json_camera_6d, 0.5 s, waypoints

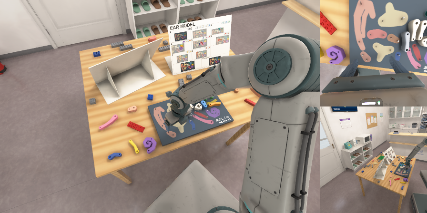R 81 85 775, 0 53 84, 83 -47 29, 94. Base. Head 48 58. Camera 788, 0 -53 -85
{"arm": {"position": [0.081, 0.085, 0.775], "rotation": [-0.552, -0.704, 0.447, 0.834, -0.468, 0.293], "gripper": 0.094}, "base": [0.000, 0.000, 0.000], "head": [0.837, 1.013]}

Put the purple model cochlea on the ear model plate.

{"arm": {"position": [-0.011, 0.137, 0.744], "rotation": [-0.989, -0.122, 0.082, 0.147, -0.839, 0.523], "gripper": 0.094}, "base": [0.000, 0.000, -0.001], "head": [0.835, 1.013]}
